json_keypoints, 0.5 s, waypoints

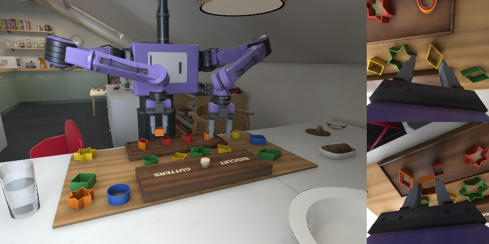R 358 -116 102, 0 -1 -100, 17 99 -1, 35. L 465 101 92, 0 0 -100, 32 95 0, 56. Base. Camera 1150 -332 366, -89 36 -27, 37 93 1
{"right": {"points": [357.2, -114.9, 221.6, 353.2, -143.2, 101.8, 362.3, -88.7, 101.4]}, "left": {"points": [465.7, 101.0, 211.7, 477.5, 136.9, 91.6, 453.2, 64.4, 91.9]}, "base": [0.0, 0.0, 0.000]}

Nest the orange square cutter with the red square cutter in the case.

{"right": {"points": [345.1, -83.4, 206.5, 345.0, -110.3, 86.7, 345.5, -57.9, 86.4]}, "left": {"points": [479.4, 120.6, 179.4, 494.5, 155.5, 59.4, 463.3, 85.6, 59.5]}}
